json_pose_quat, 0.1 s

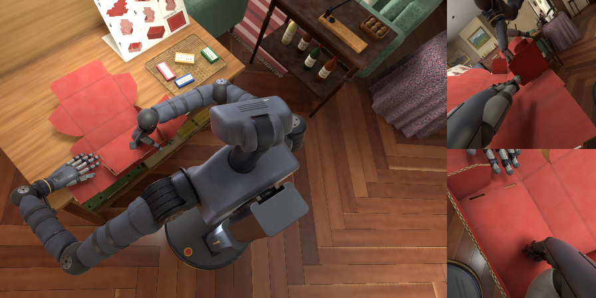R 367 154 823, -37 -25 -90, 73 52 -44, 96, tips 15 -9 122, 21 106 124, 4 106 125, -13 107 121, -28 104 102. L 387 439 767, 9 -36 -93, -22 90 -37, 28, tips 55 -104 74, 26 -141 100, 4 -153 102, -18 -145 97, -40 -123 85. Base. Camera -81 271 1917, 24 -32 -91, -52 -84 16
{"right": {"position": [0.367, 0.154, 0.823], "rotation": [0.107, -0.447, -0.865, 0.202], "gripper": 0.096, "thumb": [0.015, -0.009, 0.122], "index": [0.021, 0.106, 0.124], "middle": [0.004, 0.106, 0.125], "ring": [-0.013, 0.107, 0.121], "little": [-0.028, 0.104, 0.102]}, "left": {"position": [0.387, 0.439, 0.767], "rotation": [0.025, -0.117, 0.975, -0.189], "gripper": 0.028, "thumb": [0.055, -0.104, 0.074], "index": [0.026, -0.141, 0.100], "middle": [0.004, -0.153, 0.102], "ring": [-0.018, -0.145, 0.097], "little": [-0.040, -0.123, 0.085]}, "base": [0.000, 0.000, 0.000]}

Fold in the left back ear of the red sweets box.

{"right": {"position": [0.367, 0.151, 0.813], "rotation": [0.115, -0.447, -0.860, 0.218], "thumb": [0.014, -0.008, 0.123], "middle": [0.002, 0.119, 0.123], "ring": [-0.013, 0.108, 0.121], "little": [-0.028, 0.105, 0.102]}, "left": {"position": [0.376, 0.489, 0.771], "rotation": [0.026, -0.167, 0.972, -0.161], "gripper": 0.029, "thumb": [0.056, -0.104, 0.074], "index": [0.026, -0.144, 0.096], "ring": [-0.017, -0.144, 0.098]}}
